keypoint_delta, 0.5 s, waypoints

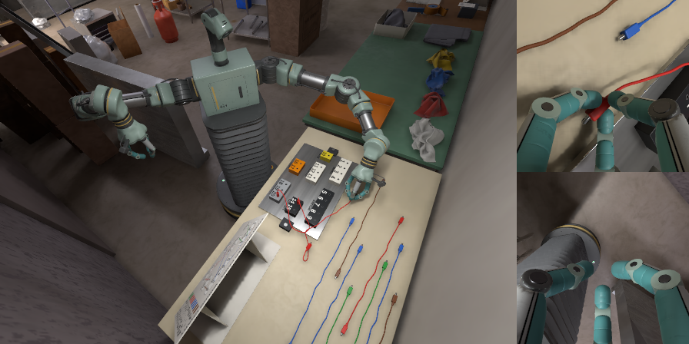R -485 617 577, 0 100 0, -91 0 42, 23, tips 0 -20 147, 17 10 146, -17 9 146. L 320 917 513, -33 81 -48, -45 -58 -67, 10, tips 0 15 146, 12 -3 144, -11 -3 144. Base. Camera 947, -8 80 59, 99 10 0

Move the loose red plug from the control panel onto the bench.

R500500500505500498496500502t500500500i500500500m500500500 L500515499504506507495495494t500499500i488501495m513502494 B500500500
